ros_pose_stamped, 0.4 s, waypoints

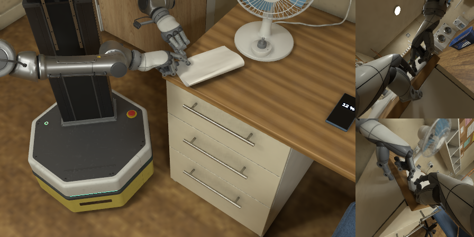R 168 360 731, -1 44 -90, -6 90 44, 0, tips 27 85 102, 31 118 131, 5 44 70, -11 41 64. L 90 406 744, 50 41 -77, -79 -17 -60, 28, tips 14 -20 134, 16 -82 135, 6 -47 80, -11 -44 71. Camera 1208 252 1764, -63 8 -77, 13 99 -1
right_pose: {position: {x: 0.1685, y: 0.3602, z: 0.7310}, orientation: {x: -0.031, y: 0.974, z: 0.225, w: 0.003}}
right_gripper: {position: 0.0000}
right_thumb: {thumb_x: 0.0271, thumb_y: 0.0850, thumb_z: 0.1024}
right_index: {index_x: 0.0315, index_y: 0.1180, index_z: 0.1308}
right_middle: {middle_x: 0.0054, middle_y: 0.0439, middle_z: 0.0702}
right_ring: {ring_x: -0.0108, ring_y: 0.0405, ring_z: 0.0635}
left_pose: {position: {x: 0.0900, y: 0.4062, z: 0.7435}, orientation: {x: -0.759, y: 0.555, z: -0.085, w: 0.330}}
left_gripper: {position: 0.0283}
left_thumb: {thumb_x: 0.0136, thumb_y: -0.0202, thumb_z: 0.1343}
left_index: {index_x: 0.0161, index_y: -0.0823, index_z: 0.1355}
left_middle: {middle_x: 0.0062, middle_y: -0.0472, middle_z: 0.0802}
left_ring: {ring_x: -0.0106, ring_y: -0.0435, ring_z: 0.0714}

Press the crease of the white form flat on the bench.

right_pose: {position: {x: 0.1686, y: 0.3597, z: 0.7291}, orientation: {x: -0.031, y: 0.974, z: 0.223, w: 0.004}}
right_thumb: {thumb_x: 0.0262, thumb_y: 0.0825, thumb_z: 0.1041}
right_index: {index_x: 0.0317, index_y: 0.1168, index_z: 0.1310}
right_middle: {middle_x: 0.0058, middle_y: 0.0434, middle_z: 0.0700}
right_ring: {ring_x: -0.0107, ring_y: 0.0404, ring_z: 0.0637}
left_pose: {position: {x: 0.0897, y: 0.4061, z: 0.7450}, orientation: {x: -0.759, y: 0.556, z: -0.083, w: 0.328}}
left_gripper: {position: 0.0252}
left_thumb: {thumb_x: 0.0142, thumb_y: -0.0206, thumb_z: 0.1344}
left_index: {index_x: 0.0163, index_y: -0.0762, index_z: 0.1347}
left_middle: {middle_x: 0.0062, middle_y: -0.0472, middle_z: 0.0803}
left_ring: {ring_x: -0.0107, ring_y: -0.0433, ring_z: 0.0708}
